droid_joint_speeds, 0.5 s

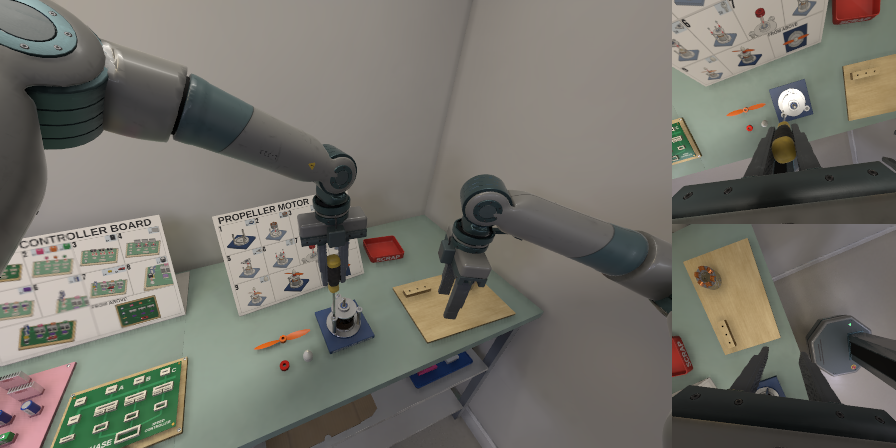R joints 65 63 -56 127 87 -105 -9, 468 -343 188, 0 0 -100, -94 35 0, 56. L joints 122 -4 -124 91 -53 59 75, 553 -99 230, -1 -1 -100, 3 -100 1, 29. Torso joints 774. Base. Camera 141 -20 667, 80 -17 -57, -20 -98 0

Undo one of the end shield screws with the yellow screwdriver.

[0.00, 0.00, 0.00, 0.00, 0.00, 0.00, 0.01, 0.56, -0.03, 0.04, 0.08, 0.00, -0.08, 0.08, -0.33, 0.85, 0.000, 0.000, 0.000, 0.000]
